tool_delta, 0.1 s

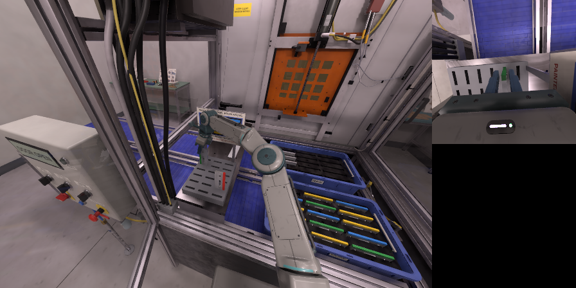R -90 514 654, -26 96 9, 33 0 94, 22. Base. Head 16 35. Camera 1614, 0 58 81, 100 0 0

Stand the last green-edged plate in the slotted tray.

R500500499500500500479 B500500500 E500500
